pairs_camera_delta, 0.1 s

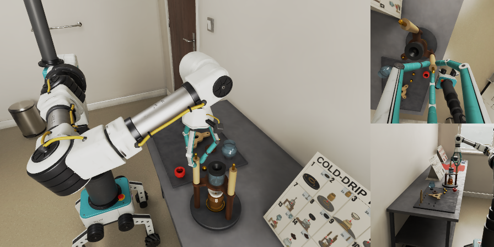R 36 116 680, 1 83 56, -100 6 -7, 16, tips 0 -12 199, 13 8 199, -13 8 199. Base. Camera 1497, -5 -82 -57

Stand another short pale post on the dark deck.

position x=+0 y=+0 z=+1 grip=-1 thumb thumb_x=+0 thumb_y=-1 thumb_z=+0 index index_x=+1 index_y=+0 index_z=+0 middle middle_x=-1 middle_y=+0 middle_z=+0
